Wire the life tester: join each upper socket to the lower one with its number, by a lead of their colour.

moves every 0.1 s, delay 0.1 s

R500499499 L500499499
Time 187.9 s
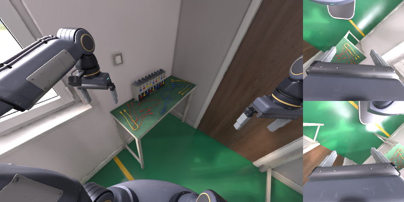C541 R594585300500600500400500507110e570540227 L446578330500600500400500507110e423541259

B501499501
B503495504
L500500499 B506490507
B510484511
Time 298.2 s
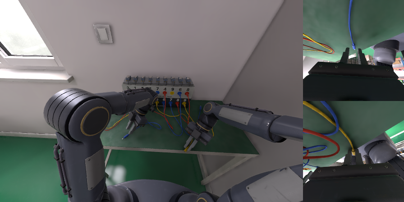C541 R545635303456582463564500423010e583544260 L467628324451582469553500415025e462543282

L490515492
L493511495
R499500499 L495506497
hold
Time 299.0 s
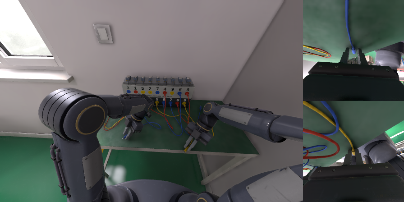C541 R545635303456582463564500423010e583544260 L463635321451582470553500415025e460543282

hold
hold
L499501499500500500500
hold
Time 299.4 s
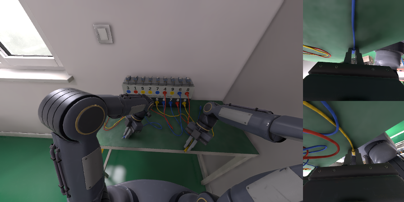C541 R545635303456582463564500423010e583544260 L463635321452582470553500415010e460543282

hold
L499498500
L500493500
L501482503500502500500
L501472506501506499500
L500470516502515497500
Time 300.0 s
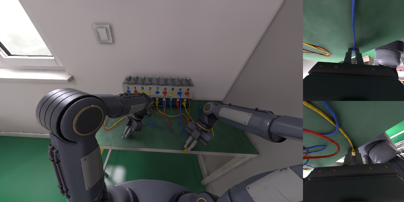C541 R545635303456582463564500423010e583544260 L463632322451582470552500415010e459542281

L498475525502524495500
L497478533502532494500
L496479536501536493500
L496479536501539493500
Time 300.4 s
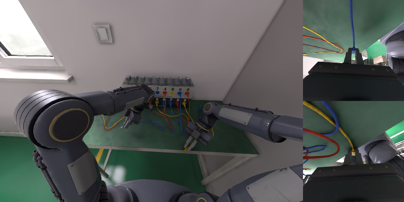C541 R545635303456582463564500423010e583544260 L463621331450586487524500403010e454540277

L497479534500539494500
L497478531500539496500
L497478530500539498500
L497478527500539499500
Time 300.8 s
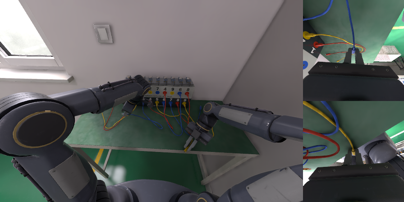C541 R545635303456582463564500423010e583544260 L462613346458590513470500405010e446540274

L498478525500539501500
L498477522502540502500
L498477520503539502500
L497477517505539503500
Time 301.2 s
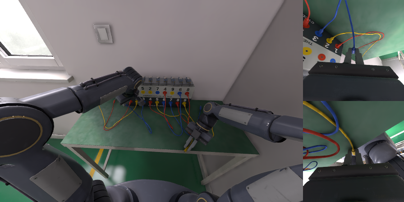C541 R545635303456582463564500423010e583544260 L461604356471589534424500435010e438539270

L499477515506538503500
L499479514507536502500
L500483514507532501500
L500493518505523500500
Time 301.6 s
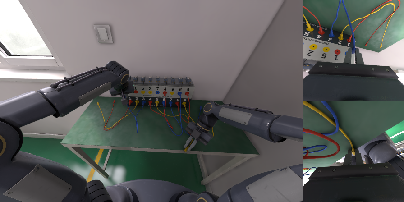C541 R545635303456582463564500423010e583544260 L461595363491585552401500483010e430540264

L501502521503514500500
L501506517
L500504509501502500500
L500502502
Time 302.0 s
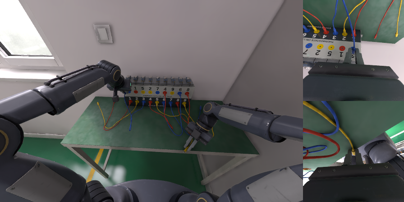C541 R545635303456582463564500424010e583544260 L461594371503582556400500506010e429540266

hold
hold
L500499499
hold
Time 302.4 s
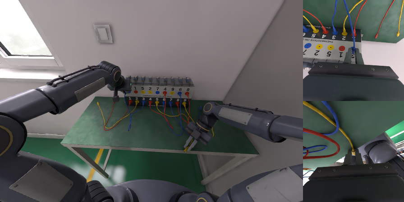C541 R545635303456582463564500423010e583544260 L461595372504582557400500506010e429540266

hold
L500502501
L500506502
L500514506
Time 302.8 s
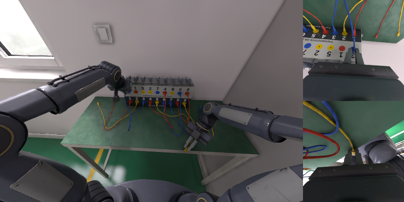C541 R545635303456582463564500423010e583544260 L461595373504582557400500506010e430540266

L500518508
L501517511
L501511512
L501505513501500501500
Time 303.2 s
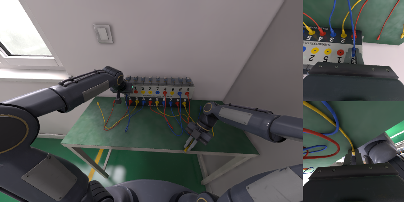C541 R545635303456582463564500423010e583544260 L461602376504582557400500506010e431540270

L500501514502500500500
L501498516504500500500
L501498518505500500500
L501498519
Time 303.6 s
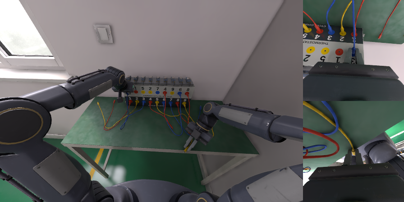C541 R545635304456582463564500423010e583544261 L462603381503582558400500506010e434541275

L501498516505501499500
L501498513504501499500
R500500502 L500499508502500500500
L500499503501500500500
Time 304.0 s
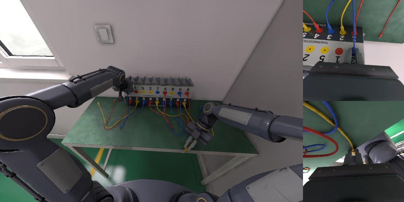C541 R545635304456582463564500423010e583545261 L462603383504582557400500507010e434542277

L500499501500500500500
L501499500
hold
hold
R500497500
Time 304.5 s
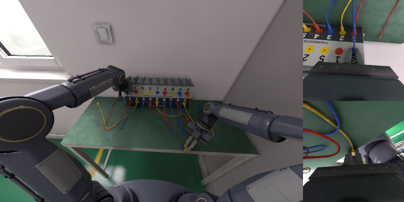C541 R545635304456582463564500423011e583545261 L462603382503582556400499506010e434541276

R500493500 L501499501500500500511
R500484501
R500475503
R498464507500504500500 L500498499
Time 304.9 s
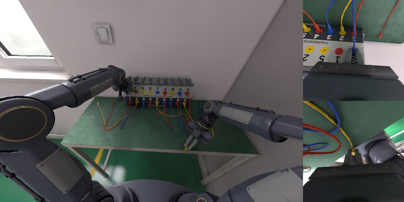C541 R545632304456582463564500423011e583544259 L462603382503583556400499506010e434541276

R496455511500508500500 L500494497
R492451515500514500500 L498487491
R488453518500520500500 L494481487498500500500
R478464519500527500500 L480484490493498500500
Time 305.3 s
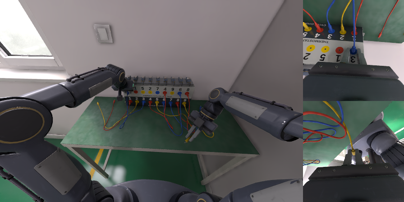C541 R543615308453582468556500417011e581543253 L461601380503583556400499506021e434541274

R470476520500532500500 L465493497489495500500
R463485522500536500500 L452511506490493500500
R460488523500538501500 L447526511494493500500
R459489524500539501500 L449537512502493500500
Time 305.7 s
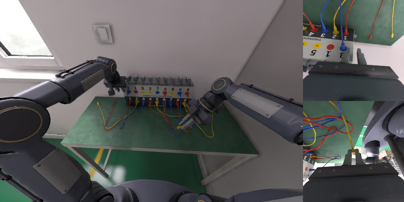C541 R533604317444582490517500401011e580542247 L449598379500588547400500501021e432542276

R461489526500539500500 L456541512508494500500
R463490528500539500500 L467541511510495501500
R464491530500539500500 L475538511509497501500
R464491531501538500500 L485532510507498500500
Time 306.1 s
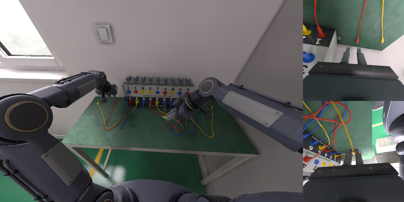C541 R517600328447582520463499407011e580541245 L431614385496585552400500492021e430544279

R465489533501537500500e485497529 L492524508504499500500
R466489535501537500500e473496533 L498515505
R466489536501538500500 L499507502
R466490538501539500500 L500502500
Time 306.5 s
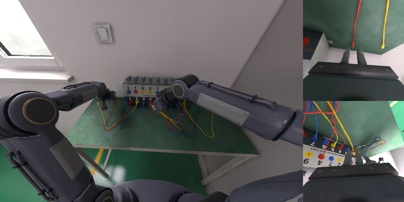C541 R503596341464582544422499438011e574540256 L427625388495582557400500490021e429545283

R469490539501538500500
R471492539500536500500 L501500500
R476495536500530501500
R485501532501520501500
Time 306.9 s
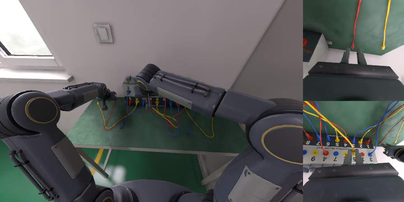C541 R490592357492582556401500486011e553541272 L427626389494582557400500490021e430546284

R493507528501512500500
R499507519501505500500
R501505509
R501501503 L501498498
